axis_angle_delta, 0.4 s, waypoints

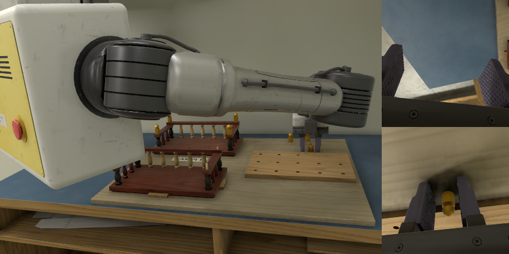R 636 -169 28, 0 0 -100, 50 -86 0, 30. L 321 404 293, 0 0 -100, 0 -100 0, 94. Base. Camera -240 -649 379, 64 72 -26, 73 -67 -8

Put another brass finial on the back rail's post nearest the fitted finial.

right position: 0.0 0.0 0.0; rotation: 0.26 -0.91 -0.33 0.1; gripper: 0.0
left position: 0.0 0.0 0.0
base: 0.0 0.0 0.0
